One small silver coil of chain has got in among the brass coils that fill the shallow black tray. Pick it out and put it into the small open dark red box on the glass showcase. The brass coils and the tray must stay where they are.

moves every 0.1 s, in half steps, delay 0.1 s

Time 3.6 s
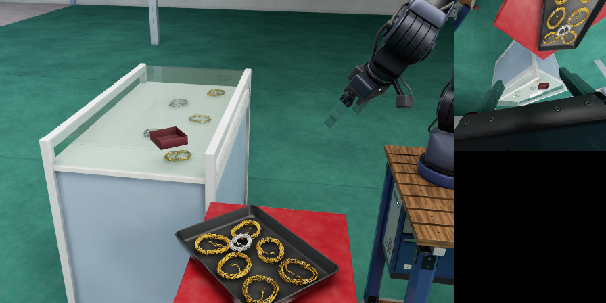C525 R569592500463585537431501428110e666475554

hold
R496504500499504498500
R487512501497508497500
R470526503492518493500
R454540506485528487500
R433558507479540483500
R417570507472548482460
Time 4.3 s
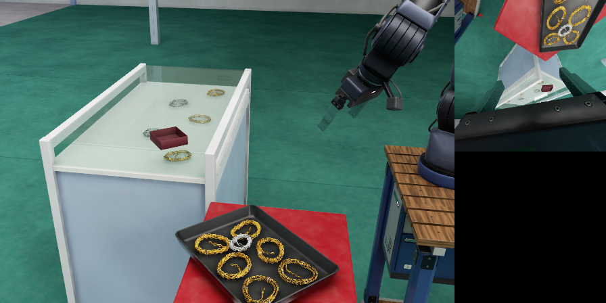C525 R564596500471588537423501436110e658477548

R406580506468554482460
R401584506464558484460
R400586502463558486500
R400586502460560490473
R402588497459558492500
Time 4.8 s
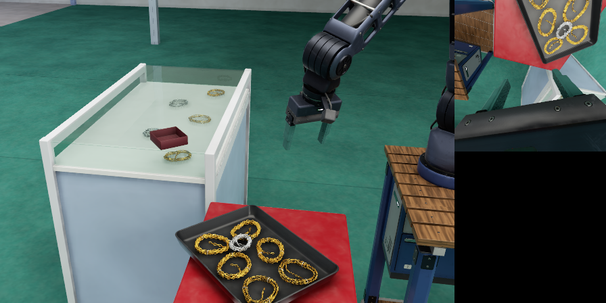C525 R545613501495598521404501471068e634484538

R403592494459558497500
R409598489460558499500
R412604485460558503500e399550496
R423606480461558507500
R431608474463556510500
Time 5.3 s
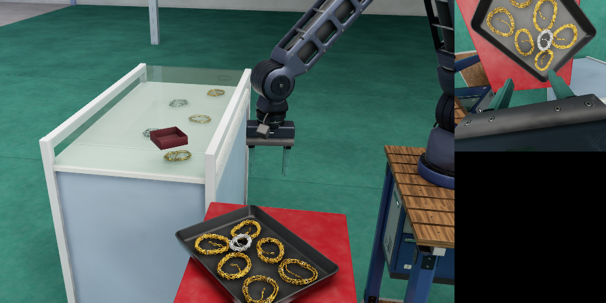C525 R525634499500600492401501514068e612494536

R446600474466552511500
R462588474472544511500
R477566478478534510500
R487548482486522508500
R495528489492514506500
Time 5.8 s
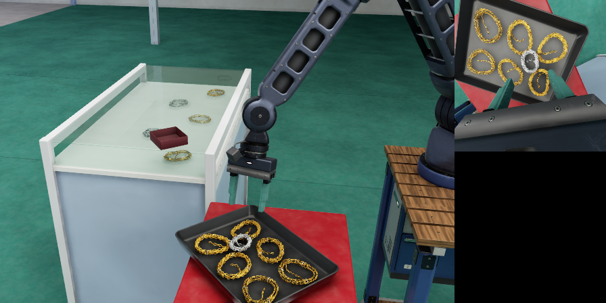C525 R515652494487596474411500545068e598502539

R497514493
hold
hold
hold
R501506497
R499516494
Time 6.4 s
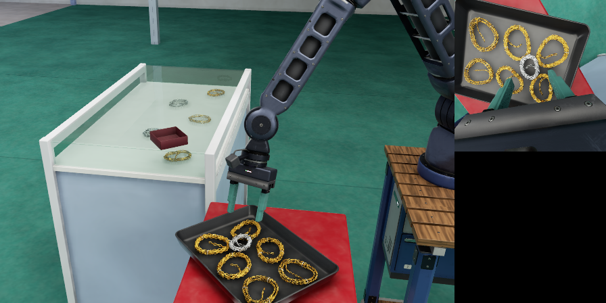C525 R514655493484595472413500549068e597503540

R497534488498502501500
R493550484
R492560482
R491560480500502500500
R494554483500502500500
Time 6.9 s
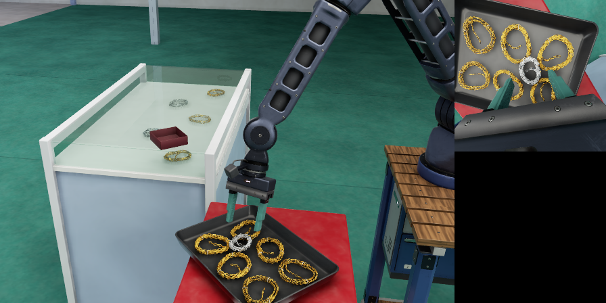C525 R513664491484594471413500550068e590509539

R495544485
R496532491500502500500
R497522493
hold
hold
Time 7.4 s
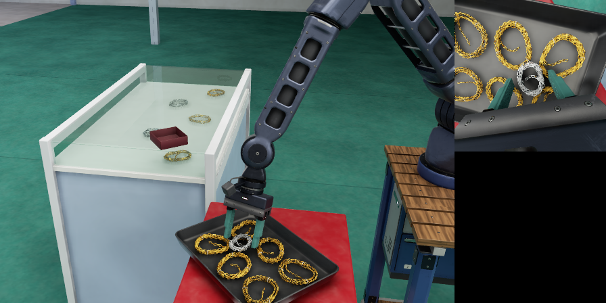C525 R512672488483594472414500551068e585513537

hold
R500500500500500500460
R500500500500500500460
R500500500500500500460
R500498500500500500460
R500498500500500500490
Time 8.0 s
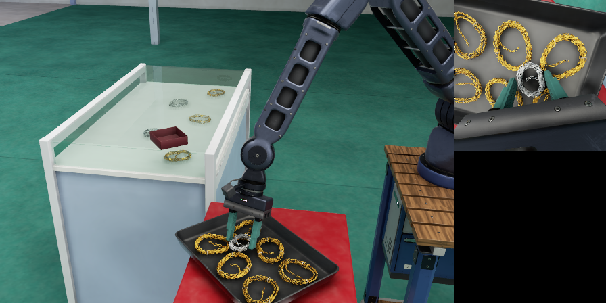C525 R512672488483594472414500551053e585513537

R500498500500500500490
R500498500500500500490
R500492500
R500480500
R500458500e528476494
R500440500e541466494
